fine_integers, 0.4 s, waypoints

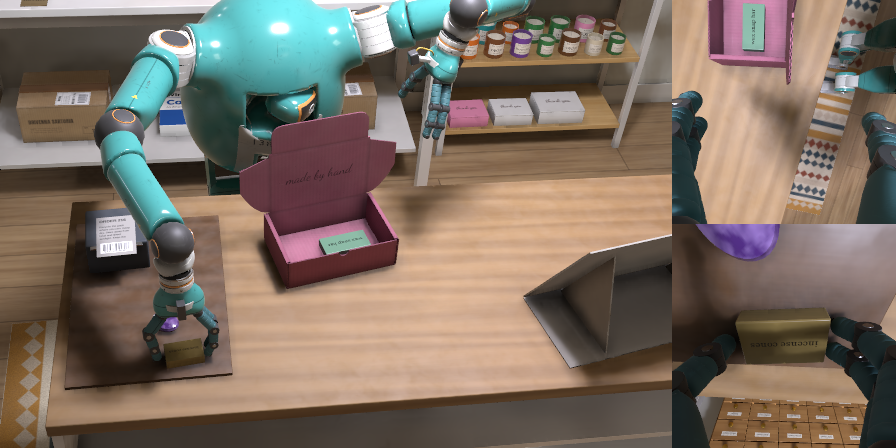R 700 -327 30, 16 -1 -99, 2 100 -1, 77, tips 0 -50 146, 12 46 147, -12 43 147. L 401 219 269, 3 -35 -94, -100 -5 -1, 126, tips 0 75 145, 12 -74 147, -12 -74 147. Base. Camera 1855 -446 1373, -70 24 -67, 29 96 5
70012,-32655,3006,364,29756,-118,7686,0,-4968,14584,1151,4586,14681,-1152,4269,14662,40052,21879,26852,20857,-19828,3870,12610,0,7524,14532,1151,-7396,14684,-1152,-7384,14657,0,0,0

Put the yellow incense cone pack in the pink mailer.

70010,-32656,3030,368,29755,-117,6419,0,-4351,14583,1152,3846,14681,-1151,3500,14663,40044,21883,26852,20858,-19828,3869,12610,0,7513,14537,1151,-7350,14695,-1151,-7345,14667,2,-1,0
